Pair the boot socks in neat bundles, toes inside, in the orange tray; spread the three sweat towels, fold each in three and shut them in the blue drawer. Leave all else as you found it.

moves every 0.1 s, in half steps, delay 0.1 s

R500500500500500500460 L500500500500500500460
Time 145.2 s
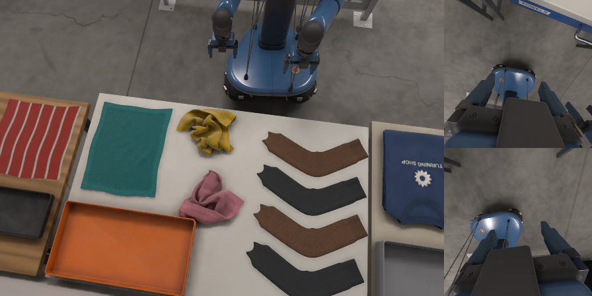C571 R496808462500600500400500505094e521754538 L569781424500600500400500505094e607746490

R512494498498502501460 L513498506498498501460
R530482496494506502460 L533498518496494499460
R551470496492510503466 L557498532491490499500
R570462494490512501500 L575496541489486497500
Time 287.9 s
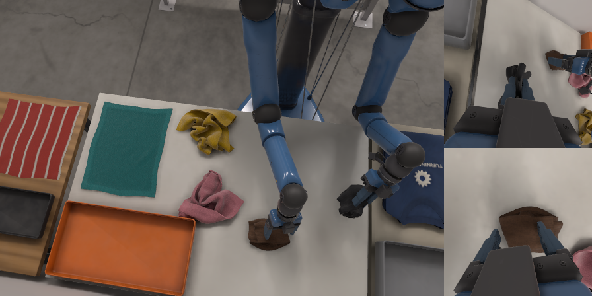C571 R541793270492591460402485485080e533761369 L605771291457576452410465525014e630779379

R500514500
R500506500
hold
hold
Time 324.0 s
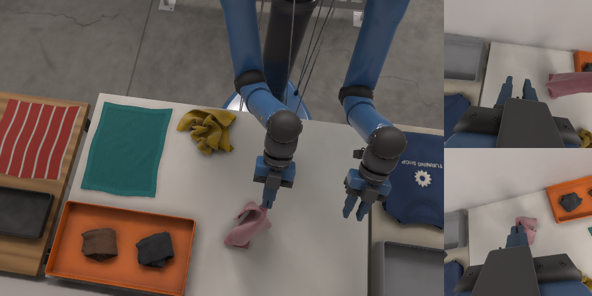C571 R524713283488575435402502520002e518722379 L581724277480576438405499530039e603733373

R509466494488500503500 L513532511493534504500
R507466494488500503500 L511532510492534502500
R507466494491500504500 L508534508494534501500
R507464494491500504500 L507534511495534503500
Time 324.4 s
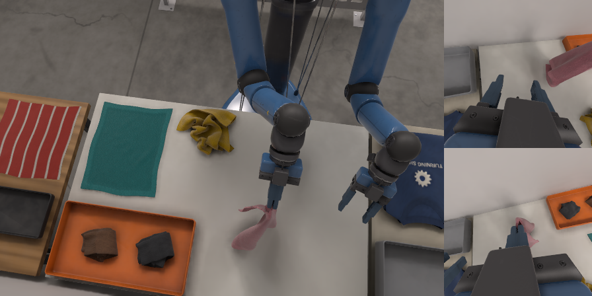C571 R526704282485568428402501521002e520721378 L584732279460572443418500557060e609736378

R505464495488500503500 L507536511493534506500
R503464497488500503500 L505536511493534506500
R503464497489500505500 L503536512495534505500
R503464497488500503500 L501538512496534507500
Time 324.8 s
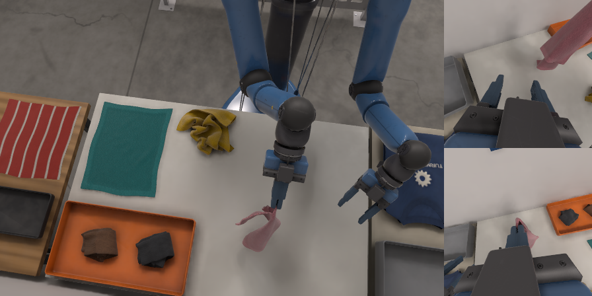C571 R527696280484562423402500521002e522720377 L585740281443567453436500577060e613737380

R503464497488498503500 L501538512496534509500
R503464497488498503500 L503538512496532509500
R501462498488500503500 L502538510494532508500
R501462498488500503500 L501538510494532508500
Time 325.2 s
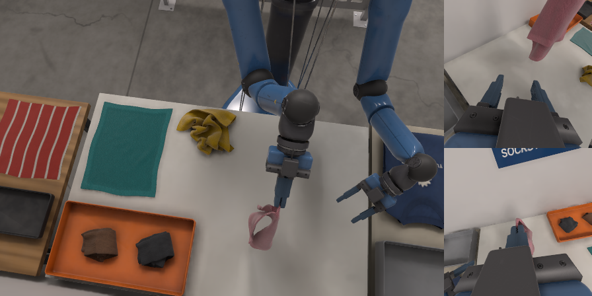C571 R528688280483554418402500520002e523718376 L585749284428561467458499591060e616737379

R501470498490498502500 L501530510496528507500
R500480500494498501500 L502522508497520505500
R498488500 L501510504499510502500
hold
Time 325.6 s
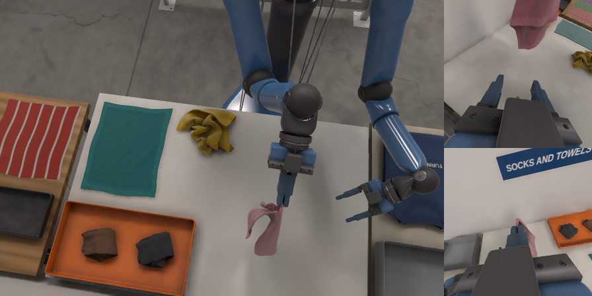C571 R528683279483550415402500519002e523717376 L586754285421557477473500596060e618735376

L500500502
hold
hold
hold
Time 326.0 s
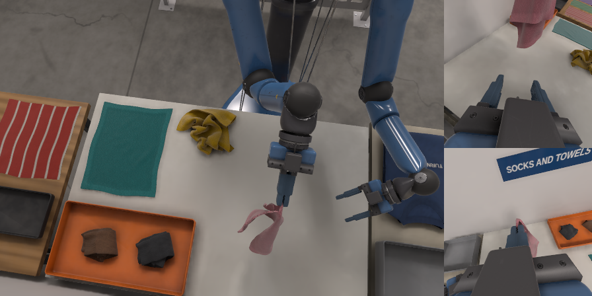C571 R528683279483550415402500519002e523717375 L586754285421557477473500596060e618735376

L500500500
R502498501 L500502500
hold
hold
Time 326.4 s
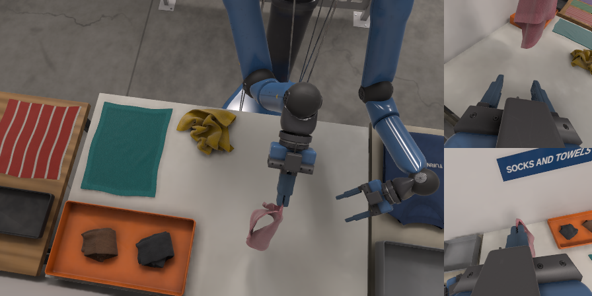C571 R528683279483550415402500519002e524717375 L586755285421557477472500596060e618735376

hold
hold
hold
hold
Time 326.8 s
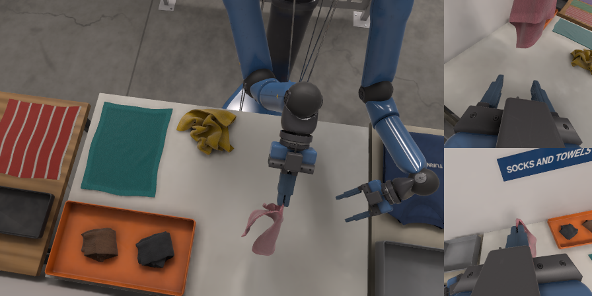C571 R528683279483550415402500519002e524717375 L586755285421557477472500596060e618735376

hold
hold
hold
hold
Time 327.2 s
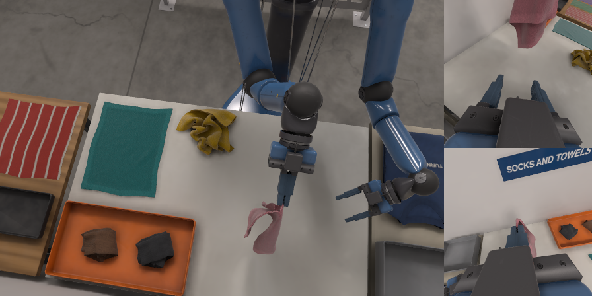C571 R528683279483550415402500519002e524717375 L586755285421557477472500596060e618735376

hold
hold
hold
hold
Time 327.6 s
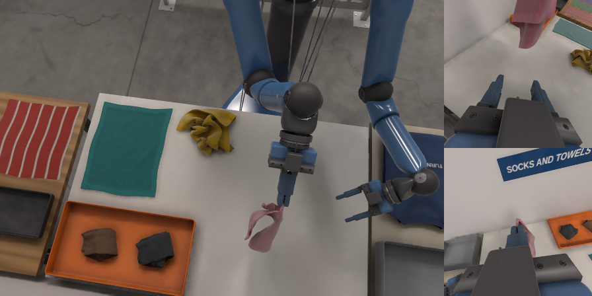C571 R528683279483550415402500519002e524717375 L586755285421557477472500596060e618735376

hold
hold
hold
hold
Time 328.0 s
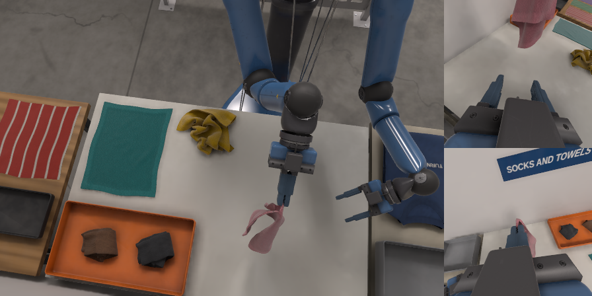C571 R528683279483550415402500519002e524717375 L586755285421557477472500596060e618735376

hold
hold
hold
hold
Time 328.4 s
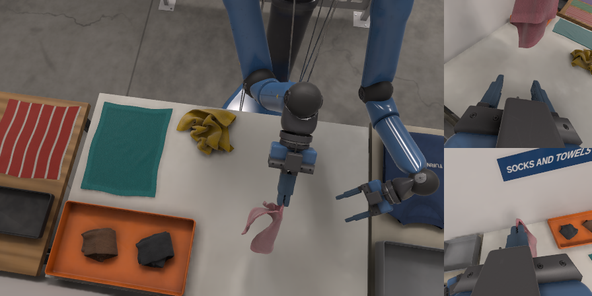C571 R528683279483550415402500519002e524717375 L586755285421557477472500596060e618735376

hold
hold
hold
hold
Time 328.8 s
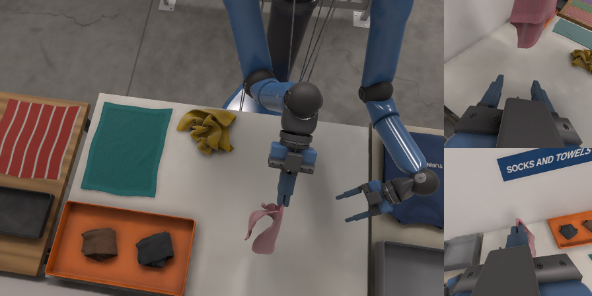C571 R528683279483550415402500519002e524717375 L586755285421557477472500596060e618735376

hold
hold
hold
hold
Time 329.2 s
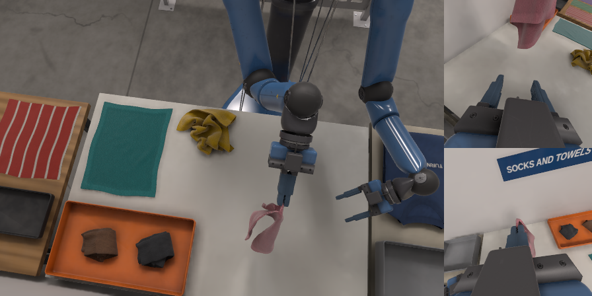C571 R528683279483550415402500519002e524717375 L586755285421557477472500596060e618735376

hold
hold
hold
hold
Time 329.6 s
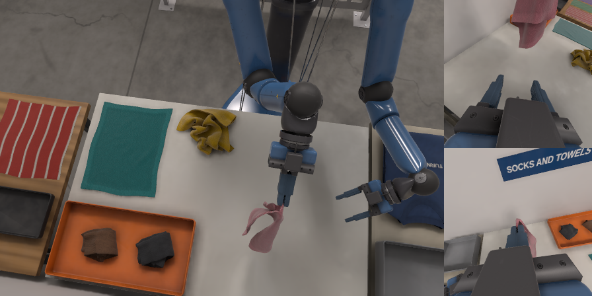C571 R528683279483550415402500519002e524717375 L586755285421557477472500596060e618735376

hold
hold
hold
hold
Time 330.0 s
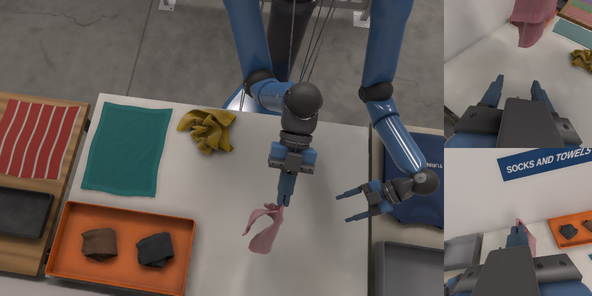C571 R528683279483550415402500519002e524717375 L586755285421557477472500596060e618735376

hold
hold
hold
hold
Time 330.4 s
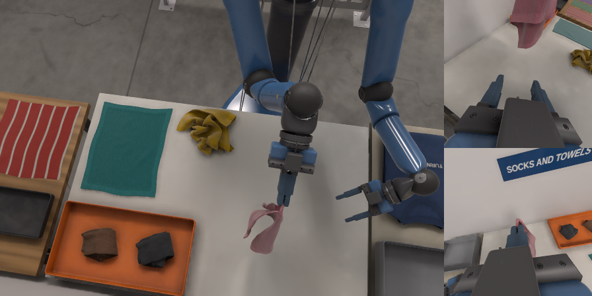C571 R528683279483550415402500519002e524717375 L586755285421557477472500596060e618735376

hold
hold
L499498502500498500520
L486494512498494500500
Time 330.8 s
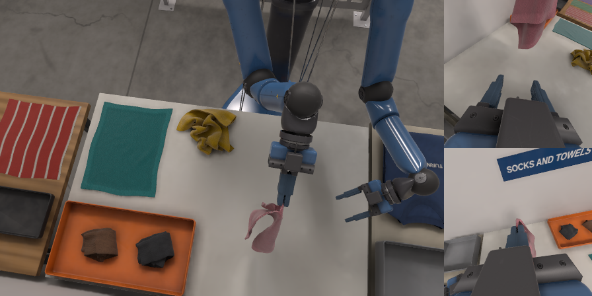C571 R528683279483550415402500519002e524717375 L585754286421557476471500596060e618735376

L471490522499488502500
L455486532498480507500
L442482540496474507500
L436482541496470507500
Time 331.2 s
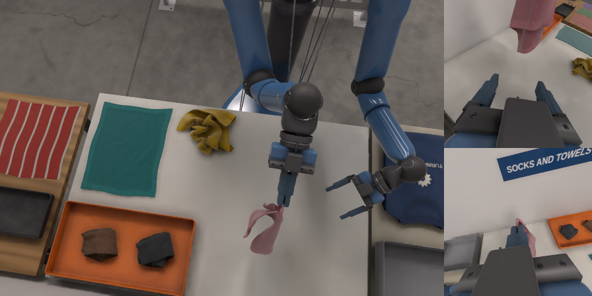C571 R528683279483550415402500519002e524717375 L574751293425554462456501590080e613742389

L435484537496470509500
L436486533496472509500
L435488529496470507500
L433490528496470507500
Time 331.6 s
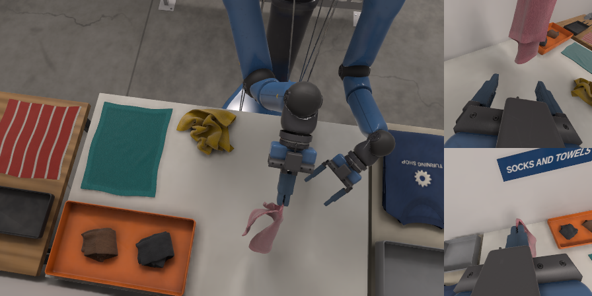C571 R528683279483550415402500519002e524717375 L560749300433548444436500577080e608747406

L434490525493472506500
L447492520495478505500
L464494513497484505500
L483498506
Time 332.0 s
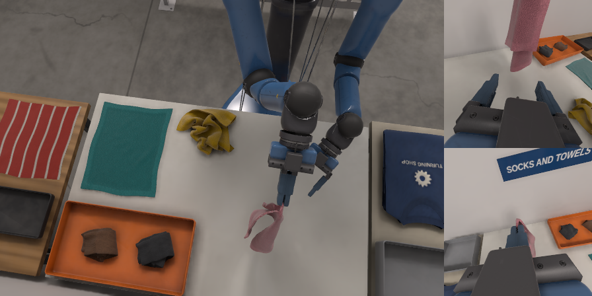C571 R528683280483550415402500519002e524717375 L549747304441544432425500566080e607749415

L494500501
L500500500500500500500
hold
hold
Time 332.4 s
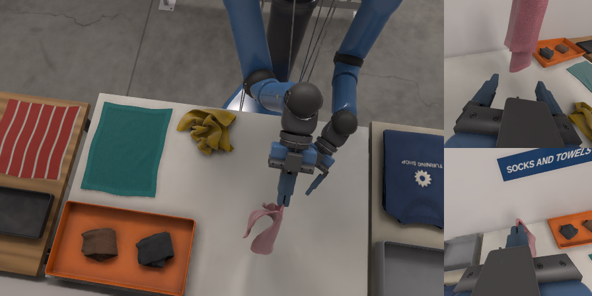C571 R528683279483550415402500519002e524717375 L549747304441544432425500566080e607749415

hold
hold
hold
hold
hold
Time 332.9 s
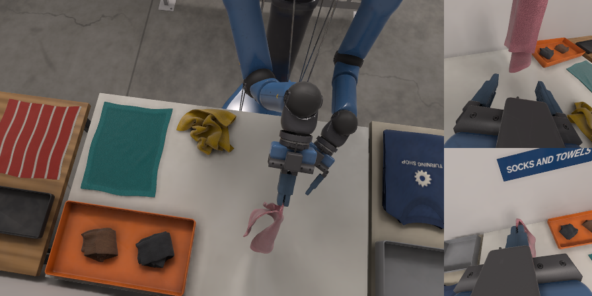C571 R528683279483550415402500519002e524717375 L549747304441544432425500566080e607749415

R509500504500504500500 L517500502501500498464
R521500509500508500500 L538502503503498497500
R533500514500512500500 L557504504507498496500
R540502519500516500500 L571504504509500494500
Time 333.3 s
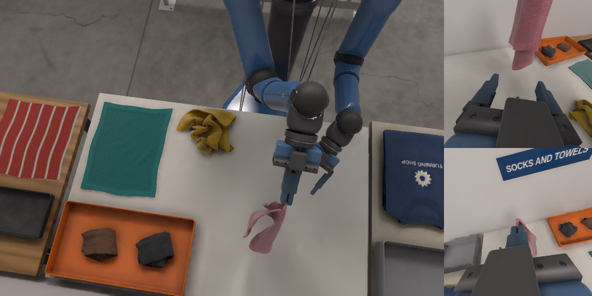C571 R532684281479551416403501525002e527717376 L557748304442547433424500565076e608749416

R545504522500516500500 L575506503508498492500
R545506522502518501500 L575506503506498492500
R545506522502518500500 L575506503507498494500
R545506524502518500500 L575508503509498494500
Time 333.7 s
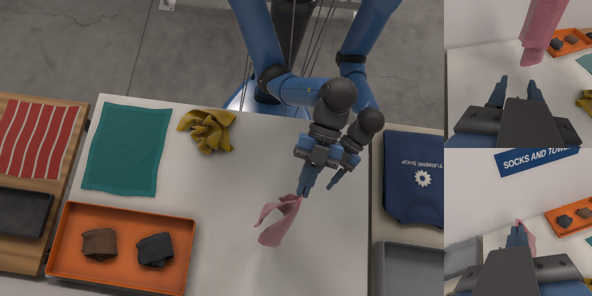C571 R542685286468551420407500537002e536715379 L574749305446554435423500564044e609749417

R546508525502516500500 L573508502508498492500
R548508527502516500500 L573508502508498492500
R549510529502518500500 L575508502509498494500
R551510528502518500500 L575508503509498494500
